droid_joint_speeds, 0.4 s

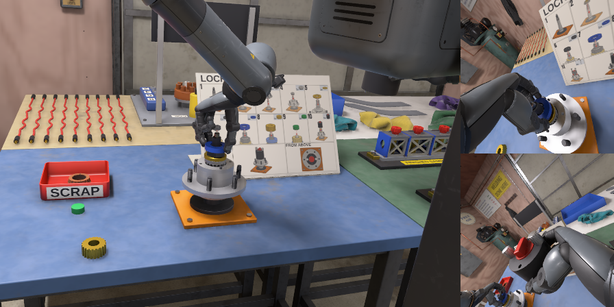R joints -67 62 12 125 12 30 114, 349 -352 345, 41 88 -26, 91 -42 0, 77, tips 10 1 123, 28 92 125, 6 95 125, -17 95 121. L joints 82 34 -119 112 31 -73 138, 482 21 168, 0 0 -100, -96 -27 0, 45, tips 17 -13 124, 26 -74 124, 6 -74 125, -14 -43 56. Torso joints 908. Base. Camera -294 539 505, 76 -55 -36, -56 -83 8

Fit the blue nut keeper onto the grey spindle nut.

[0.00, 0.00, 0.00, 0.00, 0.00, 0.00, 0.00, 0.36, 0.000, 0.000, 0.000, 0.000, 0.000, 0.000, 0.000, 0.000, 0.000, 0.000, 0.000, 0.000, -0.01, -0.02, -0.01, -0.02, 0.00, 0.01, 0.01, 0.69, 0.000, 0.000, 0.000, 0.000, 0.000, 0.000, 0.000, 0.000, 0.000, 0.000, 0.000, 0.000, 0.001, 0.000, 0.000, 0.000]
